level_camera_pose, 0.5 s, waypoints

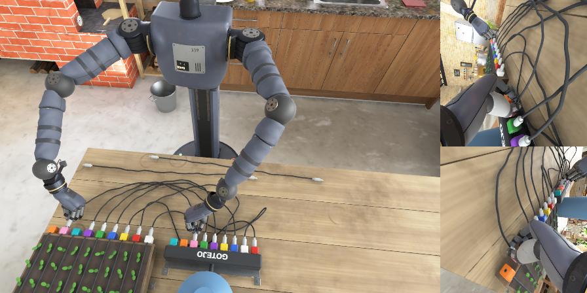R -559 946 386, -33 80 -51, 94 34 -7, 0, tips 17 37 124, 16 56 126, 6 43 74, -10 40 66, -21 39 59. L -87 945 336, -6 85 -53, 100 0 -10, 0, tips 16 -35 125, 18 -51 125, 6 -45 63, -10 -43 56, -22 -42 51. Base. Camera 990, 0 79 61, 100 -1 0
R360737346467580449594534493000t500500500i500500500m500500500r500500500l500500500 L478736334494585447600500490000t500500500i500500500m500500500r500500500l500500500 B500500500

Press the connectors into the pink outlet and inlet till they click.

R360736343467580449594534493000t500515496i502487495m500500494r500500495l501501496 L478736334494585447599500490000t501482494i501515494l501500501
